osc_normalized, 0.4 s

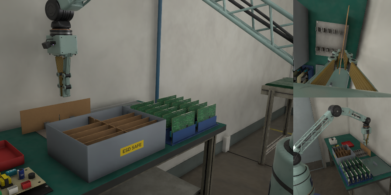R 968 213 904, -1 0 -100, 100 0 -1, 12. Base. Camera -64 758 1160, 68 -70 -24, -71 -70 2

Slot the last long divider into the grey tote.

[0.000, 0.003, -0.002, 0.000, 0.000, 0.000, 0.86, 0.000, 0.000, 0.000]
